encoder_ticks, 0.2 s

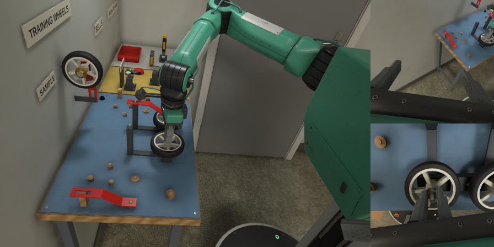R joints 101 44 -109 114 -88 76 59, 521 -188 912, 1 0 -100, 16 -99 0, 16. L joints 27 71 30 144 -80 90 16, 378 316 1208, 70 -39 -59, -59 -79 -18, 110. Torso joints 597. Base. Camera 552 392 1413, -11 -79 -61, -99 4 13
3193,2553,811,3350,1044,2918,2723,16,2350,2861,2394,3687,1143,3074,2230,110,597,0,0,2048

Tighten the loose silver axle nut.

3198,2553,806,3354,1045,2911,3067,0,2350,2861,2395,3686,1144,3075,2230,110,597,0,0,2048
